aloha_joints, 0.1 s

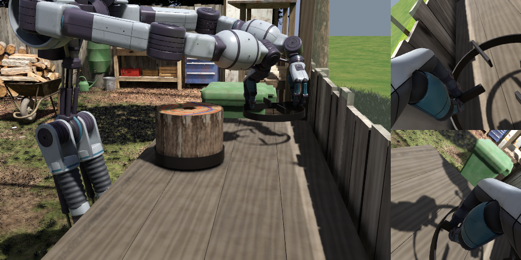R joints 88 -1 -91 58 116 -68 -70, 656 284 1007, 0 0 -100, -51 86 0, 0, tips 21 49 152, 29 69 154, 6 70 154. L joints 97 47 -107 58 134 -53 -66, 830 387 1013, 1 0 -100, -50 87 0, 0, tips 22 -46 153, 30 -66 154, 5 -66 155. Torso joints 560. Base. Camera 1059 -1359 1344, -36 90 -26, 93 37 -1
[1.694, 0.819, -1.866, 1.017, 2.332, -0.926, -1.152, 0.00, 0.022, -0.046, 0.153, 0.030, -0.066, 0.154, 0.005, -0.066, 0.155, 1.541, -0.024, -1.596, 1.008, 2.027, -1.178, -1.219, 0.00, 0.021, 0.049, 0.152, 0.029, 0.069, 0.154, 0.006, 0.070, 0.154, 0.560, 0.000, 0.000, 0.000]

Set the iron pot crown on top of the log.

[1.780, 0.840, -1.884, 1.099, 2.306, -0.966, -1.084, 0.00, 0.025, -0.080, 0.138, 0.029, -0.045, 0.145, 0.007, -0.052, 0.148, 1.605, 0.041, -1.579, 1.136, 2.035, -1.173, -1.105, 0.00, 0.025, 0.081, 0.138, 0.029, 0.048, 0.145, 0.007, 0.060, 0.149, 0.560, 0.000, 0.000, 0.000]
